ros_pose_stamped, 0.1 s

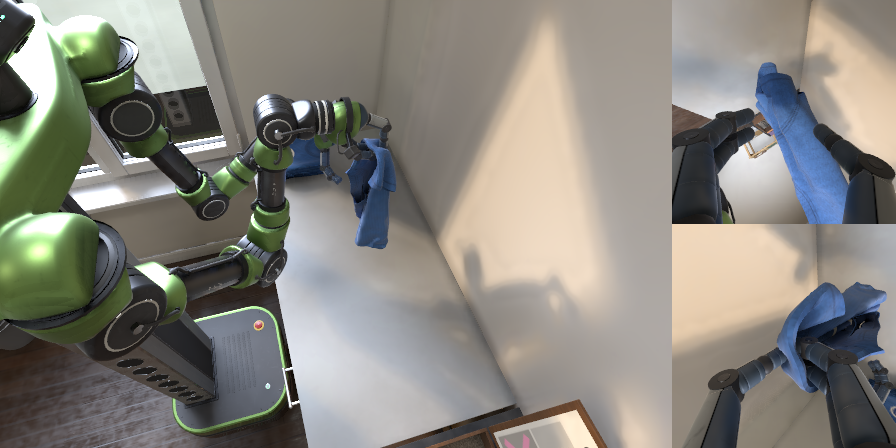R 579 32 1372, 71 0 -70, -70 4 -71, 0, tips 0 -4 141, 12 6 144, -12 7 144. L 560 185 1131, 32 -75 -58, 80 -12 58, 65, tips 0 42 145, 12 -40 146, -12 -40 147. Base. Camera 342 -490 1925, 15 54 -83, 97 -25 1
right_pose: {position: {x: 0.5795, y: 0.0322, z: 1.3721}, orientation: {x: -0.639, y: 0.665, z: -0.268, w: 0.278}}
right_gripper: {position: 0.0000}
right_thumb: {thumb_x: 0.0000, thumb_y: -0.0045, thumb_z: 0.1413}
right_index: {index_x: 0.0115, index_y: 0.0064, index_z: 0.1441}
right_middle: {middle_x: -0.0115, middle_y: 0.0074, middle_z: 0.1445}
left_pose: {position: {x: 0.5603, y: 0.1854, z: 1.1313}, orientation: {x: 0.742, y: 0.490, z: -0.084, w: 0.449}}
left_gripper: {position: 0.0646}
left_thumb: {thumb_x: 0.0000, thumb_y: 0.0416, thumb_z: 0.1455}
left_index: {index_x: 0.0115, index_y: -0.0400, index_z: 0.1464}
left_middle: {middle_x: -0.0115, middle_y: -0.0401, middle_z: 0.1466}
base: {forward: 0.0000, left: 0.0000, turn_left: 0.000}

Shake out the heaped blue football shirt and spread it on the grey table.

right_pose: {position: {x: 0.5801, y: 0.0278, z: 1.3723}, orientation: {x: -0.590, y: 0.710, z: -0.287, w: 0.257}}
right_thumb: {thumb_x: 0.0000, thumb_y: 0.0082, thumb_z: 0.1344}
right_index: {index_x: 0.0115, index_y: -0.0035, index_z: 0.1397}
right_middle: {middle_x: -0.0115, middle_y: -0.0044, middle_z: 0.1393}
left_pose: {position: {x: 0.5618, y: 0.1811, z: 1.1293}, orientation: {x: 0.725, y: 0.492, z: -0.104, w: 0.471}}
left_gripper: {position: 0.0649}
left_thumb: {thumb_x: 0.0000, thumb_y: 0.0419, thumb_z: 0.1455}
left_index: {index_x: 0.0115, index_y: -0.0404, index_z: 0.1464}
left_middle: {middle_x: -0.0115, middle_y: -0.0405, middle_z: 0.1467}
base: {forward: 0.0000, left: -0.0001, turn_left: 0.000}
